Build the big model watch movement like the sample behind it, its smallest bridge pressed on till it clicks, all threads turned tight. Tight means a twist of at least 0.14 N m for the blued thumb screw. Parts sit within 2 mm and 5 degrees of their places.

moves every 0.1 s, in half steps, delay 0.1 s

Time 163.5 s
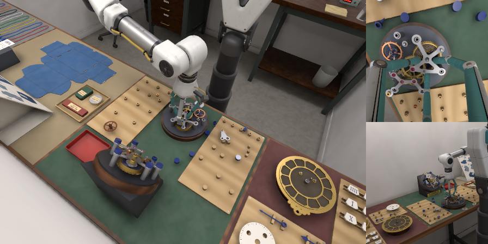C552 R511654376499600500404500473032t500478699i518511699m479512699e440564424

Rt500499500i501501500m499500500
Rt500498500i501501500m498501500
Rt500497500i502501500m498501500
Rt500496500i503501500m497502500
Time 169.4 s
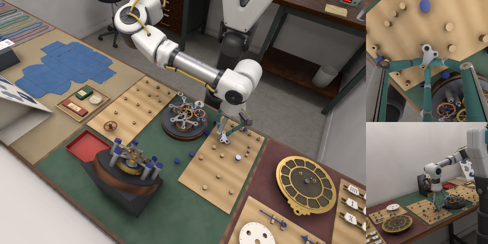C552 R552662365500600500400500509013t500483699i510507698m492506698e471578399

Ri500496499m502490497
hold
hold
hold
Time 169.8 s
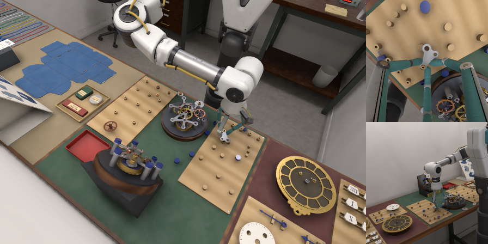C552 R552660365500600500400500509014t500483699i510507698m492506697e471577399

R490480510497498500500
R474462522497496500500i501495500m503491498
R455440537496494498500
R441432551496492498500
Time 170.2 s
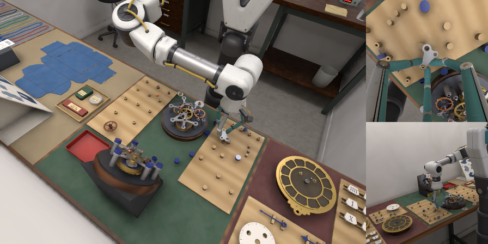C552 R551658366500600499400500509014t500483699i510507698m492506697e469576400

R426438562496492498500
R415452570496492498500
R417478569496492498500t499512496i499494498m504490497
R425498563496492498500t499512496i498494498m504489497
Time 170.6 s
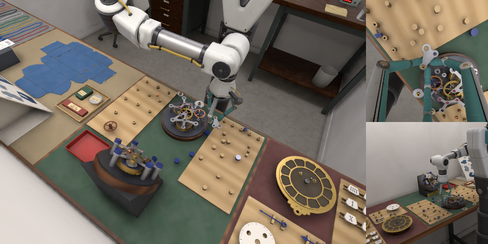C552 R540649374502600497400502505014t500483699i511507698m492506697e456570407

R442518549496494498500t499512496i499494499
R461526535t499512496
R480524520
R492514509t499511496i501496499m502491498
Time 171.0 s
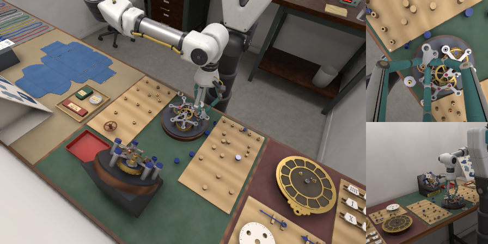C552 R529650383504600494400504501013t500483699i511506698m493506697e445569419

Rt500509498i502497500m500493499
hold
hold
Rt500511497
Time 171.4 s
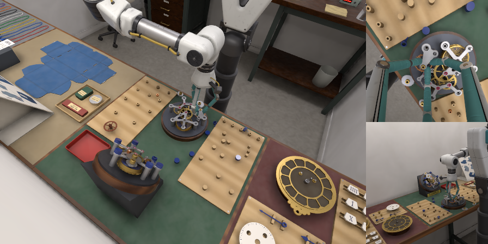C552 R528652384504600494400504501014t500482699i511507698m492506698e444569420

hold
R504500502497502500500
R502502503497504500500
R502504503497506500500t500509497
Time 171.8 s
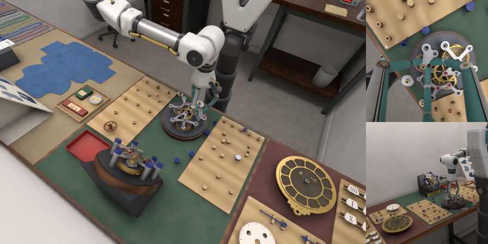C552 R528652384504600494400504501014t500483699i512507699m492506698e444569421

R501506502497504500500
R503506500
R503506500
R503506500
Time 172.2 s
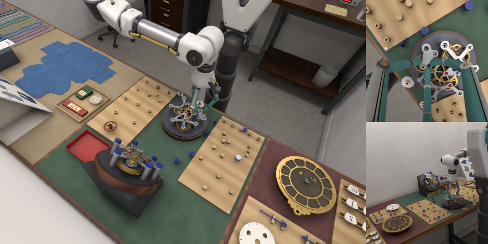C552 R528653384504600492400504503014t500483699i512507699m492506698e444570422

R503506500
hold
hold
hold
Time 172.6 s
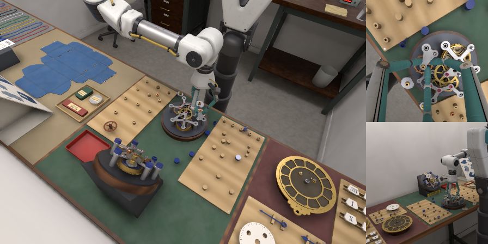C552 R528654384504600492400504503014t500483699i512507699m492506698e444571422

hold
Rt500505499i500498500m500496500
Rt500499500i500500501m500500501
Ri501500500m499500500
Rt500499500i502501500m498501500
Rt500499499i503501499
Rt500499500i502501500
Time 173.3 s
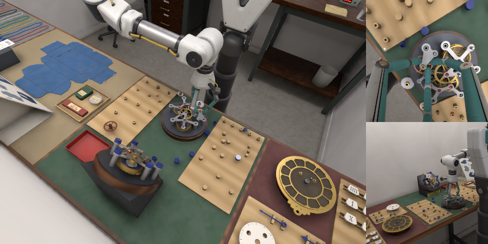C552 R528654384504600492400504503018t500480700i512508699m491507698e444571422

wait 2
R504490499501498502500t500502500i502501500m496501500
R507474500501494502500t500501500m494502501
R517466489505484506500t500501500i502501501
R532468476513466513500
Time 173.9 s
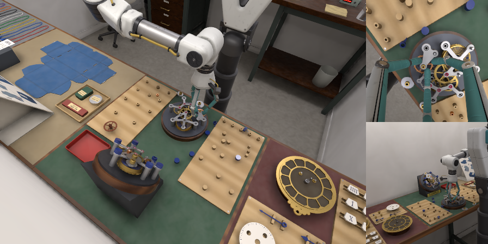C552 R528653383504600492400504502022t500481699i515509699m487508699e444570421

R550478457520446520500t500505500i497498501m503498501
R563488441528428524500i496497500
R571500435534418524500t500505500i495497500m504497500
R571514435537416522500t500505500i495497500m505497500
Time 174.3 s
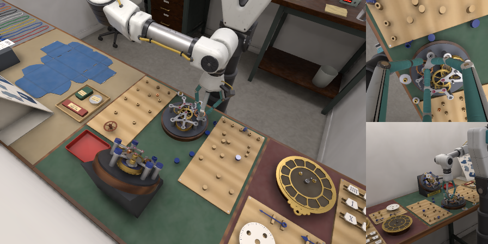C552 R533649379496600501402496478018t500485699i514508700m487508700e454566407

R559528449536420518500t500505500i495497500m505497500
R540540467534430514500t500505500i495497500m505497500
R521540484526448508500t500505500i495497500m505497500
R509528496516468505500t500505500i495497500m505497500
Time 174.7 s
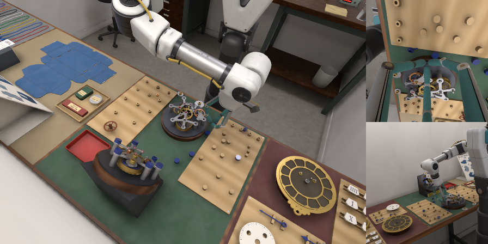C552 R542653371481597516421495439005t500491699i508505700m493505700e474565392

R503514500t500505500
Rt500504499i494497498m506496498
Rt500506498i492495497m508495497
hold
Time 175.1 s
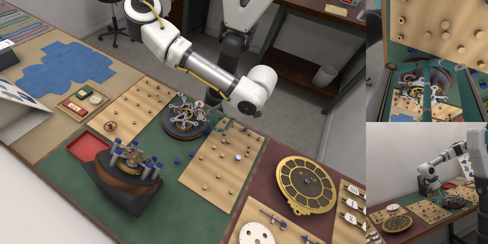C552 R542656370477595521431499428000t500494700i505503701m495503701e479566389

hold
R506508501
R510520503
R514530502
R515534503
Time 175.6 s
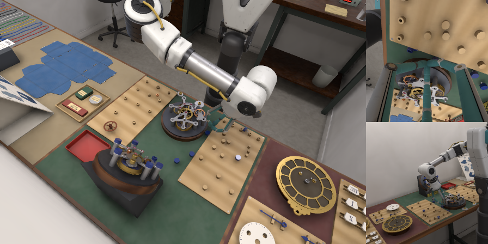C552 R542658370477595521431499428000t500494700i505503700m495503701e480567389

R510532503
R504528505
R499520506
R498514504
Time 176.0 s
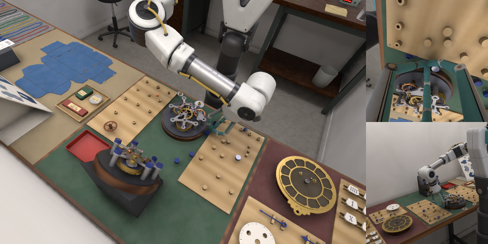C552 R544663371477595521431499428000t500494700i505503700m495503701e482570390

R500508503
hold
hold
hold
